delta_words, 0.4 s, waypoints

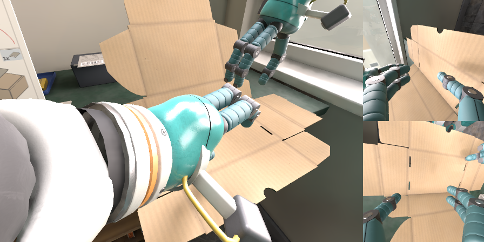R 140 129 307, -27 96 -8, -79 -27 -56, 93, tips 0 -55 145, 12 55 147, -12 55 147. L 56 154 163, 57 51 64, -51 83 -20, 55, tips 0 37 146, 12 -35 147, -12 -35 146. Base. Head -27 38. Camera 1033, 0 62 79, 100 0 0

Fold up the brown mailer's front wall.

R left 47 down 74 near 26 tipaway 4 cw 9 tipright 15 open 1t500500500i500500500m500500500 L right 3 down 12 near 82 tipaway 7 cw 2 tipright 22 close 3t500498500i500501501m500501501 B500500500
